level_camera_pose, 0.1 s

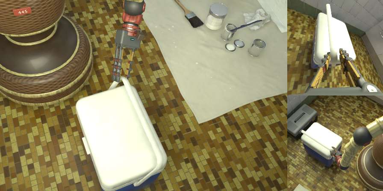R -2 937 628, -13 62 -78, -83 -49 -25, 33. Camera 1340, 8 86 50, 100 -9 0
R499734407487562422417451475033

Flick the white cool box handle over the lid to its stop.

R490732403491558419409462483033
